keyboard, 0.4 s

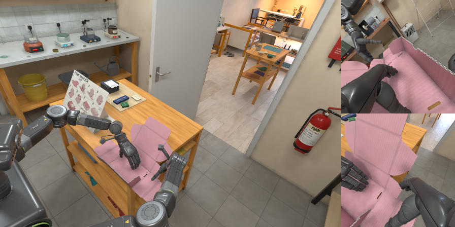R 35 890 629, -56 82 -11, 43 40 81, 96, tips 15 -12 123, 21 106 124, 4 106 125, -13 107 122, -28 104 102. L -148 943 732, 3 100 -1, -74 3 67, 96, tips 15 13 122, 21 -105 124, 4 -106 125, -13 -107 122, -28 -104 102. Base. Camera 1807, 7 60 79, 99 -11 0

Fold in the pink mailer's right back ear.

R> a52 r18 s14 i2 e6 l8 L> x7
